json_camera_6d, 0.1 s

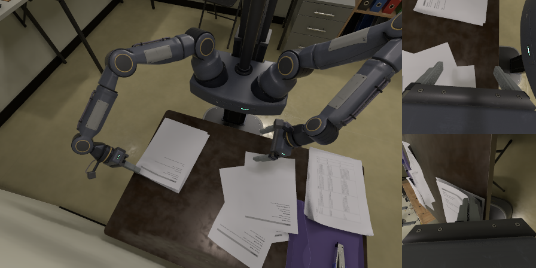R -264 147 841, 69 51 52, -67 17 72, 2. L 223 40 770, -55 23 81, 33 -82 46, 110. Base. Camera 834, -1 -49 -87
{"right": {"position": [-0.264, 0.147, 0.841], "rotation": [-0.278, 0.841, -0.464, -0.672, 0.174, 0.719], "gripper": 0.002}, "left": {"position": [0.223, 0.040, 0.770], "rotation": [-0.769, -0.518, -0.376, 0.332, -0.825, 0.458], "gripper": 0.110}, "base": [0.000, 0.000, 0.000]}

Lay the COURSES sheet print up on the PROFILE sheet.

{"right": {"position": [-0.260, 0.147, 0.840], "rotation": [-0.287, 0.835, -0.469, -0.672, 0.174, 0.720], "gripper": 0.000}, "left": {"position": [0.223, 0.040, 0.770], "rotation": [-0.768, -0.518, -0.376, 0.332, -0.825, 0.458], "gripper": 0.110}, "base": [0.000, 0.000, 0.000]}
